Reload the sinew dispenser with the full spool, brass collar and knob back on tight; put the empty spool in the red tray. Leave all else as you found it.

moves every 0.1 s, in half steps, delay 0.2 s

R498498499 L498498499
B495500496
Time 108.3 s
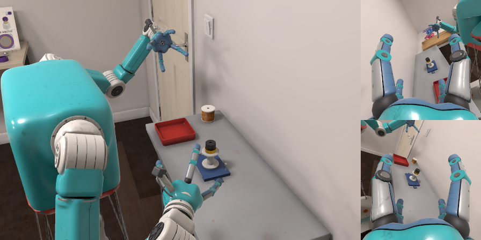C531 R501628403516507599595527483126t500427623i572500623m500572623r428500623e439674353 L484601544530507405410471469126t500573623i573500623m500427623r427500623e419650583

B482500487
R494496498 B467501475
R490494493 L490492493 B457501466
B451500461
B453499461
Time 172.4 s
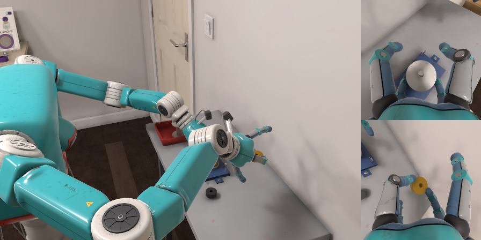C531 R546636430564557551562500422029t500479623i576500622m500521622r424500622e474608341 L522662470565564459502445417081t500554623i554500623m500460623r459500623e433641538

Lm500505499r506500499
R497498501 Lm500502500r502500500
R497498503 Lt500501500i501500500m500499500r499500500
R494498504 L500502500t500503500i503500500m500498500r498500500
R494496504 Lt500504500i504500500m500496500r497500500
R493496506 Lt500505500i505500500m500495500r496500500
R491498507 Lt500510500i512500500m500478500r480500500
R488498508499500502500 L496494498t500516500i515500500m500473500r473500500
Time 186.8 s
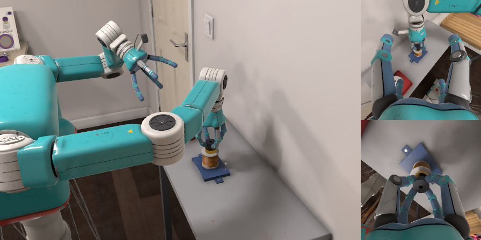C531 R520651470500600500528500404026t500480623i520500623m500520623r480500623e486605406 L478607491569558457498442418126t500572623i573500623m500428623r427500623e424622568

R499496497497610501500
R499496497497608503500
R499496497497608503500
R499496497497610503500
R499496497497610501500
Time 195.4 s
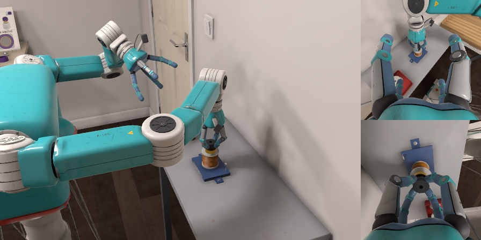C531 R520652470500600500437501578026t500480623i520500623m500520623r480500622e486606406 L478607491569558457498442418126t500572623i573500623m500428623r427500623e424622568

R500496500497610503500
R498496499497566501500
R498496499500524500500
hold
hold
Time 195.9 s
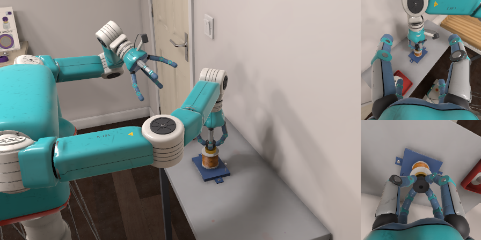C531 R520652470500600499518501598026t500480623i520500623m500520623r480500622e486607407 L478607491569558457498442418126t500572623i573500623m500428623r427500623e424622568

R498496499500498500500t500515492i478500489m500477487r521500489
R498496499500496500500t500505498i492500497m500491497r508500497
R498494499501490498500t500499500i501500500m500501500r499500500
R498494499503478499500t500498500i502500500m500502500r498500500
R498496499503442499500t500497500i503500500m500503500r497500500
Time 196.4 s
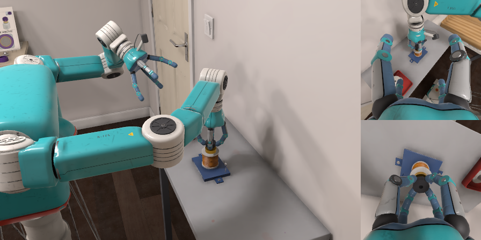C531 R520652470500600500518500598027t500479623i521500623m500520623r480500623e486607407 L478607491569558457498442418126t500572623i573500623m500428623r427500623e424622568

R498496499503404499500t500496500i503500500m500504500r496500500
R498498499503386499500t500492500i507500500m500509499r492500500
R498498499503382497500t500494500m500507499r494500500
R498496499503384497500m500505499
R498496499502384496500i502500500m500501500
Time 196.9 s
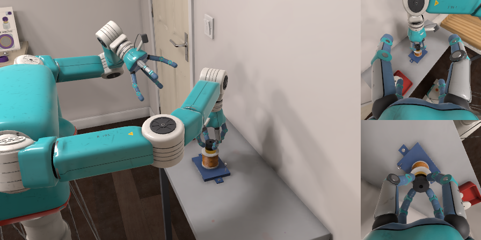C531 R520651470500600500444499583041t500472623i527500623m500527623r473500623e486606406 L478607491569558457498442418126t500572623i573500623m500428623r427500623e424622568

R498498499502382496500
R498498499503380499500
R498496499503380499500
R498496499503382497500
R498498499503382497500
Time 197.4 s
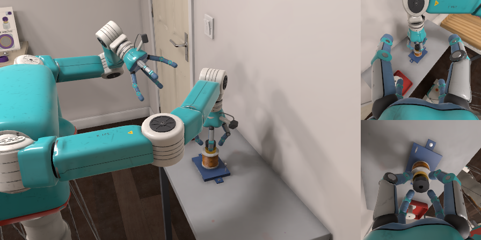C531 R520651470500600500401500486046t500470623i530500623m500530623r471500623e486605406 L478607491569558457498442418126t500572623i573500623m500428623r427500623e424622568

R498498499503382497500
R498496499503384497500
R498496499503382499500
R498498499503382499500
R498498499503382497500
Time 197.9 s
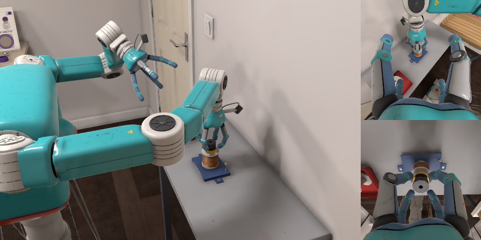C531 R520651470500600500458500409046t500470623i530500623m500530623r471500623e486605406 L478607491569558457498442418126t500572623i573500623m500428623r427500623e424622568

R498496499503382497500
R498496499503384497500
R498496499503382497500
R498498499503382499500
R498496499503382499500
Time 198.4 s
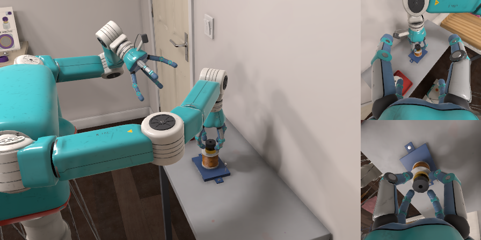C531 R520651470500600500572500430046t500470623i530500623m500530623r471500623e486605406 L478607491569558457498442418126t500572623i573500623m500428623r427500623e424622568

R497496501503384497500
R498496499503382497500
R498498499503382497500
R498498499503382499500
R498498499501390498500
